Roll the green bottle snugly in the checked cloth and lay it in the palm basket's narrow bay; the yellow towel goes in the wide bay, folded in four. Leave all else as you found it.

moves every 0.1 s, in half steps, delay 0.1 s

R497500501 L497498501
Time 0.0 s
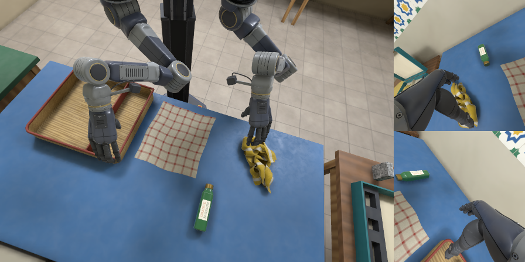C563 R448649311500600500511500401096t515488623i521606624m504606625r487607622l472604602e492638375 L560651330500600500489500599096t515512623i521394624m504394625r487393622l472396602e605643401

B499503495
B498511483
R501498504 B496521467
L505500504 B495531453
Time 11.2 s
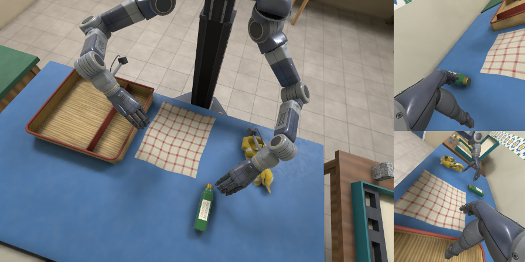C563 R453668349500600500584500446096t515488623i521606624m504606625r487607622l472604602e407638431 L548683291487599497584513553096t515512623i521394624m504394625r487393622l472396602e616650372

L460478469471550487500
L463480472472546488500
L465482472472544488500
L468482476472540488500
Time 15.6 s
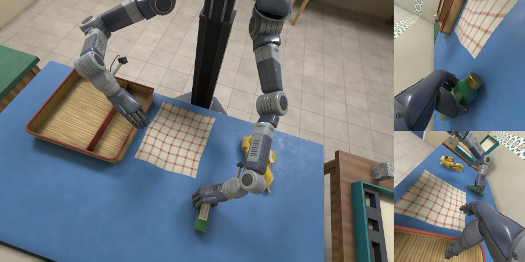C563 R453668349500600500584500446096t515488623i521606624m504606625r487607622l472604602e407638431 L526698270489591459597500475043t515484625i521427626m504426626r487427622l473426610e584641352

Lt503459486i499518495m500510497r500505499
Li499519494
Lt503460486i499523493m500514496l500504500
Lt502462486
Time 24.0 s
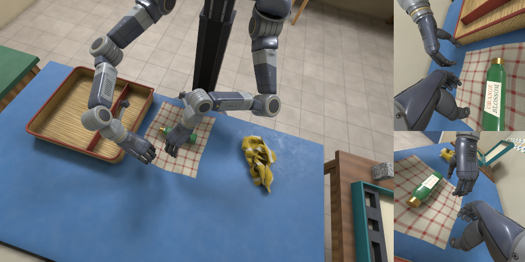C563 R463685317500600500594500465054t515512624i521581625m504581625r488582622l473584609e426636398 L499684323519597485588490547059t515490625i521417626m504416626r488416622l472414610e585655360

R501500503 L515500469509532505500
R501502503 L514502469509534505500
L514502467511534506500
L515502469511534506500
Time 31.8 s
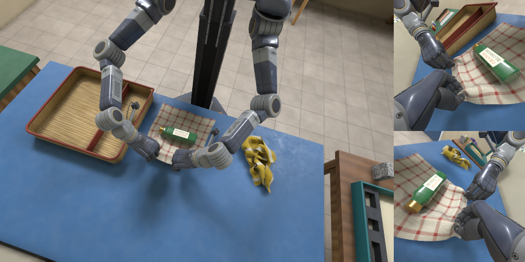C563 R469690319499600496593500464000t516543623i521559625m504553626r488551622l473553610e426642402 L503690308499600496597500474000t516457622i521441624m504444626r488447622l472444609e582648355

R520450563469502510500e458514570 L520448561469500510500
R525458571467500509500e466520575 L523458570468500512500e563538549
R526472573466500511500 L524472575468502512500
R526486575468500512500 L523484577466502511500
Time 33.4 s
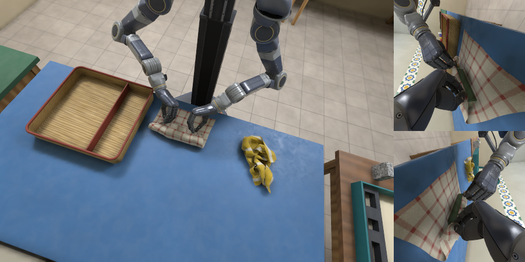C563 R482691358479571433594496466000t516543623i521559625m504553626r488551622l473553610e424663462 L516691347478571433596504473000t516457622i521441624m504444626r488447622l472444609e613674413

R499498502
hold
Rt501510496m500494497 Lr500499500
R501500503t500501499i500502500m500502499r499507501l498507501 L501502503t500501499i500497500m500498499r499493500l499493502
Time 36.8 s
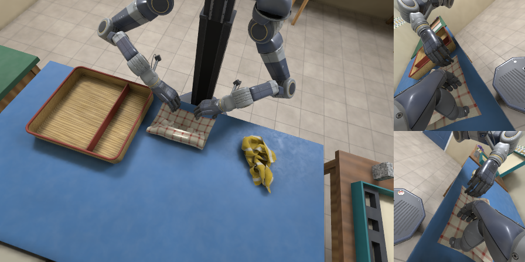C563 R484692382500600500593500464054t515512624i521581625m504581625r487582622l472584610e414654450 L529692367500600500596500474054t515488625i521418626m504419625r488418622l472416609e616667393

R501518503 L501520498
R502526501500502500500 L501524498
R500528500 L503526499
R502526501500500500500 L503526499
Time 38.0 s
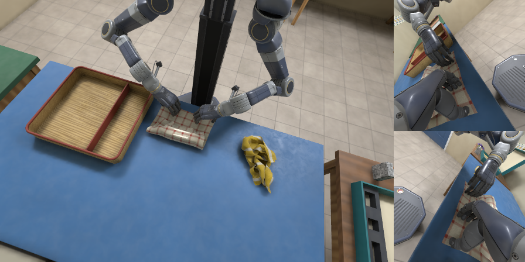C563 R484701382500600500593500463054t515512624i521581625m504580625r487582622l472584610e416657452 L530701367500600500597500474054t515488624i521419625m504419625r488419622l472416609e616668397

R502506501r500495500l500496500 L497504501r500505500l500505500
R504506499t500505500i500495500m500496500r500495500l500497500 L497504501t500495500i500505500m500505500r500505500l500505500
Rm500496500r500495500l500496500 L497506503t500495500i500505500m500505500r500505500l500505500
R503504499t501505500i500496500m500496500r500495500l500496500 L497506503i500505500m500505500r500505500l500505500
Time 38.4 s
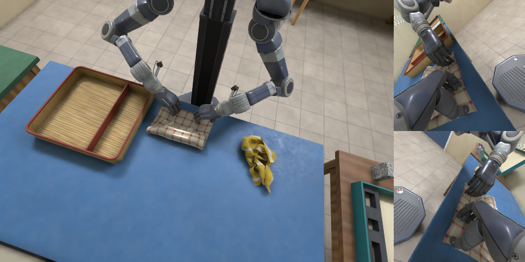C563 R485700381500600500593500463047t514514624i521576625m504576625r487575622l472579610e417657451 L529700367500600500597500474047t515485625i521422626m504425625r488425622l472424609e615668397

R504506499i500496500m500496500r500495500l500496500 L497506503t500495500i500506500m500505500r500505500l500505500
R504506499t501505500i500496500m500496500r500495500l500496500 L497506501t501495500i500506500m500505500r500505500l500505500
R504504499i500496500m500496500r500495500l500496500 L497506501t501494500i500506500m500505500r500505500l500505500
R504504499t500505500i500496500m500496500r500495500l500496500 L497506501t501494500i500506500m500505500r500505500l500505500
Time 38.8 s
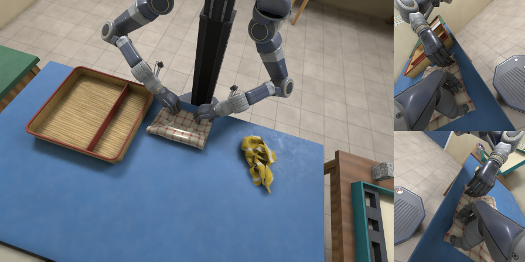C563 R486700381500600500593500463040t515517624i521573625m504571625r487569622l472573610e417657450 L528700367500600500597500474039t515482625i521426626m504432625r488432622l472430609e615669397

R504506499t500505500i500496500m500496500r500495500l500496500 L497506501t500494499i500507499m500505500r500505500l500505500
R504506499t500505500i500496500m500496500r500495500l500495500 L497506501t500494499i500507499m500505500r500505500l500505500
R504504499t500506500i500496500m500496500r500495500l500495500 L499506502t500494500i500507500m500505500r500505500l501506500
R504504499t501506500i500495500m500496500r500495500l500494500 L499506502m500505500r500505500l501506500
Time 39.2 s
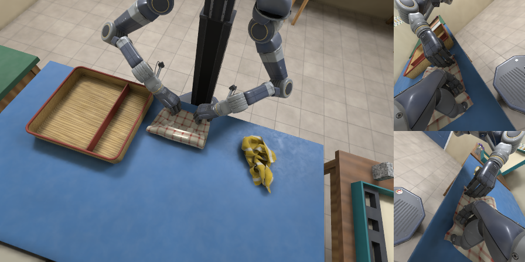C563 R487700381500600500593500463033t514520624i521570625m504566625r487562622l472568610e417658449 L527700367499600500596501474028t515477624i521431626m504438625r488438622l472437609e614669396

R504506499t501506500i500495500m500496501r500495500l500494500 L499506502t500495500i500506500m500505500r500505500l500505500
R504506499t501506500i500495500m500496501r500495500l500494500 L499508502t500494500i500508499m500505500r500505500l500505500
R504506499t500506500i500494500m500495500r500495500l500494500 L499508502t500494500i500508499m500505500r500505500l500505500
R504506499t500507500i500494500m500494500r500494500l500494500 L500508500t500494500i500503499m500505500r500505500l500506500
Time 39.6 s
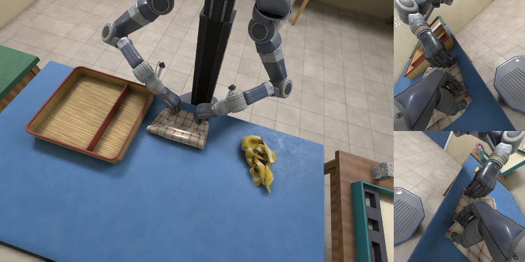C563 R488700380500600500593500463023t515525625i521565626m504561626r487556622l472560610e417658449 L525700368499600500597501474017t515472625i521436626m504444625r488444622l472444609e614669396

R503506499t500507500i500493500m500494500r500494500l500494500 L500508500t500494500m500505500r500506500l500506500
R502508501t500507500i500493500m500494500r500494500l501494500 Lt500493500m500503500r500506500l500505500
Rt500507499i500492499m500494499r500495500l501494500 Lt500492499m500500499
R497508501t500507499i500491499m500493499 L503506499t500491499
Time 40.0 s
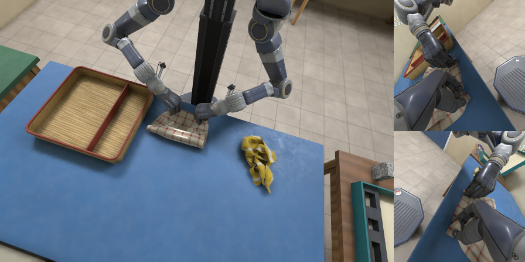C563 R489700380501600499593499463011t515531625i521559626m504555626r487549622l472553610e418658448 L525700368499600500596501474010t515467625i521438625m504446626r488450623l472450610e613669395

Rt500508499i500491499m500498499 Lt500491499
R495506502t500505499i499496499m500498499r500500499 L502506501501500498500m500501500
Rt500510497i499493497m500495498 Lt501495499i500501500r500494499l500495500
Rt501515495i499490496m501493497 Lt501490497i500504499m500504499r500495499l500494500
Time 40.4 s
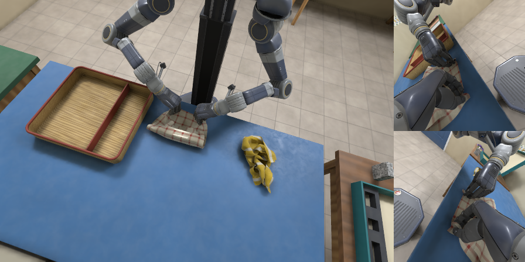C563 R489700380501600500593499463003t516536624i521555627m504554626r487547621l473549610e418659448 L525700368500600500596500474006t515461625i521438625m504443626r488452622l472451609e613669395

Rt501515495i499489496m501493497 Lt501486494i500507498m500506498
L502506501t501485494i500508498
hold
R496498501 L501498496
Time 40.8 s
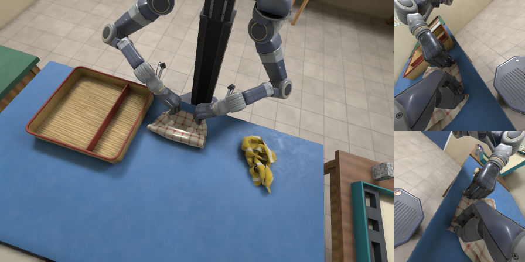C563 R489700380501600499593499463000t516540624i521554626m504553626r487547621l473549610e418659448 L525700368500600500596500473000t516456623i521440625m503444625r488447621l472445609e613669395

R495490496 L500490494
R497476490m500493497 L499478491
R498468489 L497468490t501490496
R498470493 L496470492
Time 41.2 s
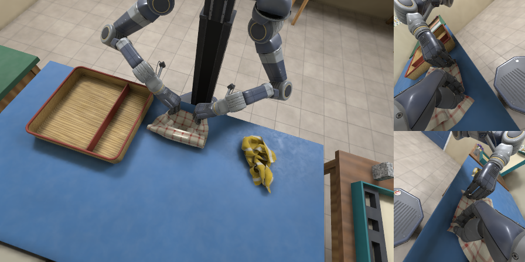C563 R489697378500600500593500463000t516540624i521554626m504552626r487547621l473549610e417658446 L524697366500600500596500474000t515455623i521440625m503443626r488447621l472445609e612669393

R498478495 L497478497
hold
L500496500
hold
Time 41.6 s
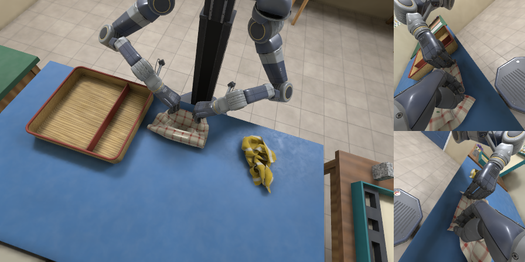C563 R488693377500600500593500463000t516540624i521554626m504552626r487547621l473549610e416656443 L523693365500600500596500474000t515455623i521440625m503443626r488447621l472445609e612667389

L502500501
hold
R500498500 L502500501
R497488490503500499500 L496490492
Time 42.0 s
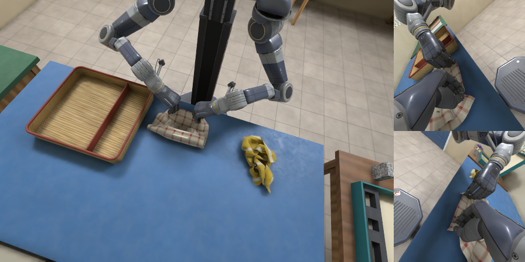C563 R488693377500600500593500463000t516540624i521554626m504552626r487547621l473549610e416656443 L524693365500600500596500474000t515455623i521440625m503443626r488447621l472445609e612667389

R490478479505500498500 L493478478505500498500
R483464458511500498500 L485464458512500496500
R476452438518500496500 L477452441517500494500
R472454424524500492500 L472454426524500492500
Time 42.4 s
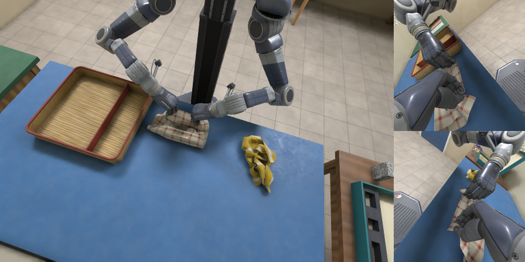C563 R486687370502600507593501463000t516540624i521554626m504552626r487547621l473549610e415654436 L521687358503600506596499474000t515455623i521440625m503443626r488447621l472445609e609664380

R472464420529500489500e507454405 L471466417529500489500
R474486420532498488500e519458407 L473486418531500490500
R473508422532500488500e534468412 L473506422531498490500
R475522429527502491500 L477522430527498491500
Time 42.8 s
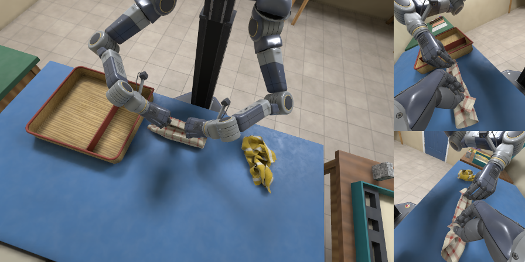C563 R480681352510595530593501465000t516540624i521554626m504552626r487547621l473549610e417644415 L515681341510595529596498473000t515455623i521440625m503443626r488447621l472445609e597652361

R476530436522500493500 L481530436522500493500
R479534441517500495500 L483532441517500494500
R480532444510502497500 L482530444510498495500
R481530453502502501500 L486530452500498500500
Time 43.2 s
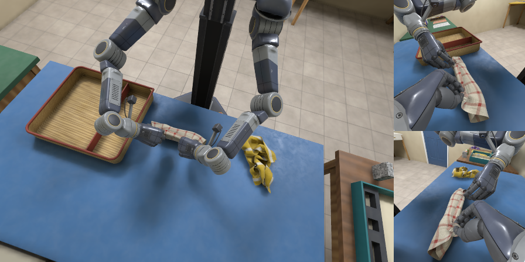C563 R475688338515588545594502465000t516539624i521554626m504552626r487547621l473549610e428640399 L510687327515588545596498473000t515455623i521441625m503444626r488447621l472445609e579643352

R484528462492500505500 L489530460490500503500
R489528471483500506500 L492530469482500504500
R491526478476500508500 L495528479476500506500
R494522487476500508500 L498524487476500508500e525512503
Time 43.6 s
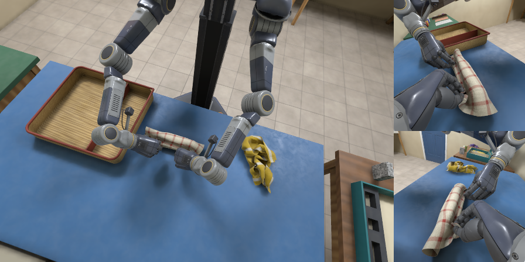C563 R472694329513592538593501464000t516539624i521554626m504552626r487547621l473549610e435638392 L507694318513592537596498473000t515455623i521441625m503444626r488447621l472445609e569639350

R496516494480502508500e482508515 L498516493481498506500
R499510497488502504500 L501510498488498504500
R500504500495500502500
L502500501
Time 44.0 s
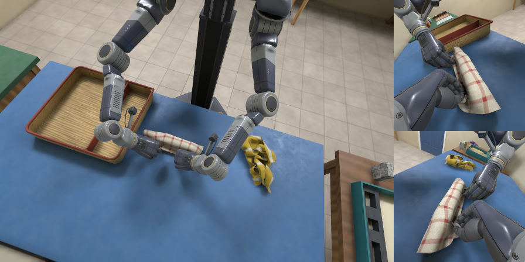C563 R472698327509596526593501464000t516540624i521554626m504552626r487547621l473549610e432640395 L506698316509596526597498474000t515455623i521441625m503444626r488447621l472445609e574642351

hold
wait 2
Rt500509497i500494498m501497499r500503501l499502500 Lt501493497i500504498m501503498r500498501l500498500
Rt499492501i501510501m500513501r499515503l496516503 Lt500509501i500493500m500492500r499489502l499488502
Rt499470502i500529501m500529501r498536503l497533501 Lt500528502i500481501m500478500r500478501l499476501
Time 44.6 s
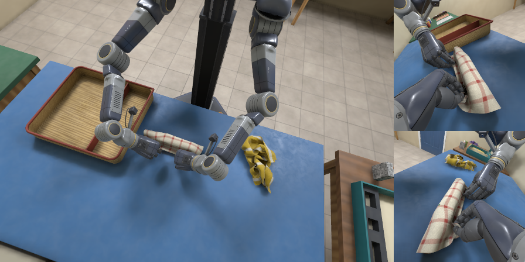C563 R472698327509596526593501464000t516539624i521554626m504552626r487548621l473550610e432640395 L506698316509596526597498474000t515455623i521440625m504444626r488447621l472445609e575642351

Rt499462501i500533500m500538499r500539500l500536498 Lt499535502i500477501m500474500r500477500l500477500
Rt500470499i499524499 Li500483500l501484499
Ri500515498r502513497l501514496 Lr500489499l501490498
Rt500495499r501506498l502507497 Lr500493499
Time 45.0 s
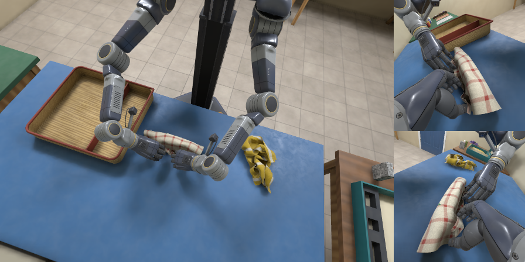C563 R471698327509596526593501464068t515505625i521586627m504589626r486588623l470588610e432640395 L506698315509596526597498474053t515486625i521418626m504418626r487422622l471419611e575642351

Ll501497499
Ri500501500l502501500
Rl501499501
Rl500499501
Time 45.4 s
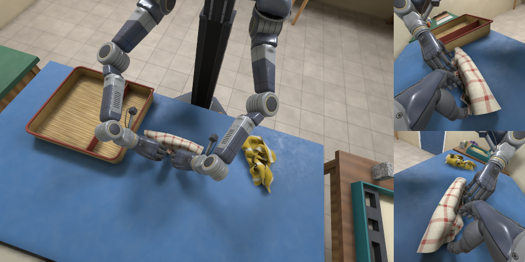C563 R471698327509596526593501464078t515500624i521593625m504593626r487594621l472595607e432640395 L506698315509596526597498474060t514491625i521416625m504416626r487416622l472413609e575642351

Rl500501500
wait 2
R499498502 L500498500
R496498499497500501500 L501498496497502501500
R494494494493500502500 L501494492493502502500
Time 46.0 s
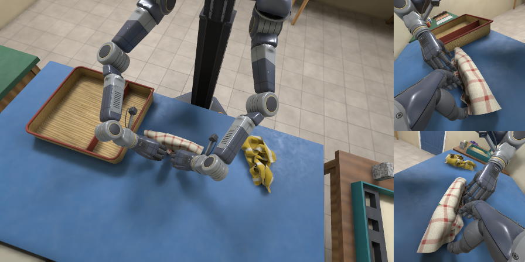C563 R471698327509596526593501464078t515500624i521593626m504593626r487594621l473594607e432640395 L506698315509596526597498474060t514491625i521416625m504416626r487415622l473413609e574642351

R489488490490500503500 L501488485490500503500
R484476490488500504500 L505476485488500504500
R482458496483500506500 L509458486483500506500
R483440500478500507500 L514440490478500507500
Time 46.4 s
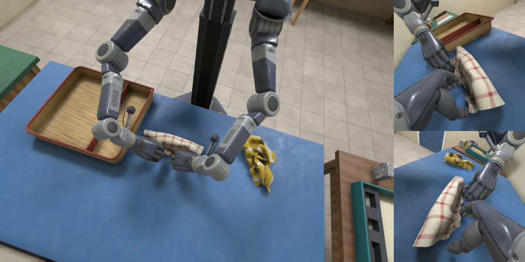C563 R469695324507598520593501464078t515500624i521593626m504593626r487594621l473594607e430639396 L507695312507598519596499473060t514491625i521416625m504416626r487415622l473413609e576641351

R483428505478500507500e460478528 L519428494478500507500
R485432507481500506500e466478524 L516430497480500508500
R489450507485500505500e477484515 L511450498485500505500
R494470504492500504500 L507472498493500502500
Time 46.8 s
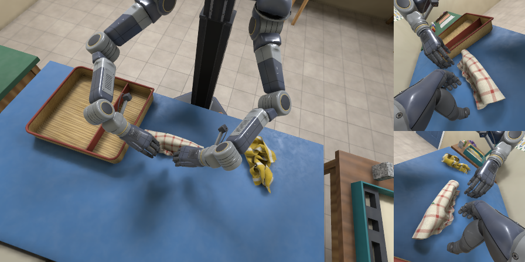C563 R465681324501600504593500464078t515500624i521593626m504593626r487594621l473594607e421635403 L510681309501600503596500473060t514491625i521416625m504416626r487415622l473413609e587640351

R497488501 L504488499497500501500
hold
hold
R501498503
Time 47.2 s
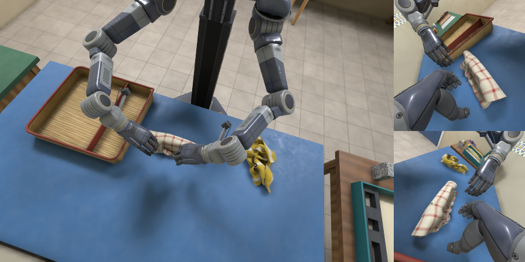C563 R464677324500600500593500464078t515500624i521593626m504593626r487594621l473594607e420634404 L510677308500600499596500473060t514491625i521416625m504416626r487415622l473413609e589639351

R503498503500502500500
R507498505500508500500 L505498504500498500500
R511500506500516500500 L511496504500496500500
R517500506500524500500 L519492505500494500500
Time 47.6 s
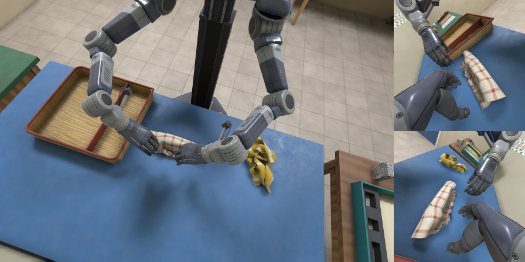C563 R464677324500600500591500459078t515500624i521593626m504593626r487594621l473594607e419634405 L511677309500600500597500474060t514491625i521416625m504416626r487415622l473413609e589639352

R523498506498530499500 L523490506500492500500e524498504
R525498507498534499500 L528492506500492500500
R524498509500536500500 L528492506500490500500
R524498509500536500500e492496510 L526492505500490500500
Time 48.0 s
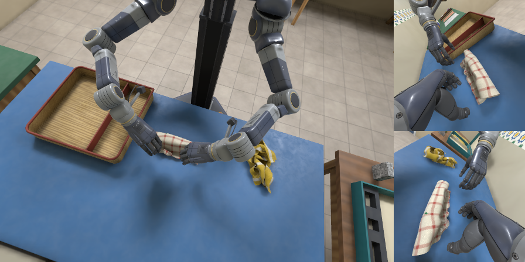C563 R469677325500600500579500439078t515500624i521593626m504593626r487594621l473594607e417636409 L517676310500600500598500480060t514491625i521416625m504416626r487415622l473413609e595640353

R527498508500536500500e494492506 L526492505500492500500
R525498507500536500500e497496503 L528492506500492500500
R525498507501536498500e501500498 L527492508500490500500
R526500510501536498500e502498494 L525492507500490500500
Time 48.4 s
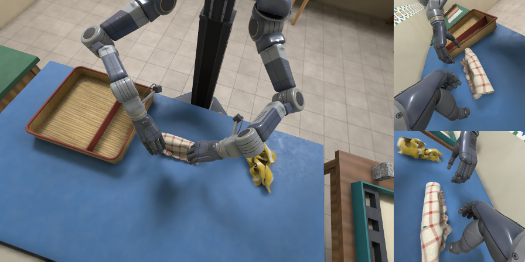C563 R475677327500600500559500420078t515500624i521593626m504593626r487594621l473594607e415636411 L522674310500600499599500487060t514491625i521416625m504416626r487415622l473413609e600641356

R526500510500536500500e505500491 L526490505500492500500
R527502508500538500500e511504487 L526490505500492500500
R527506508500538500500 L526492505500492500500
R526508510500536500500 L528492506500492500500
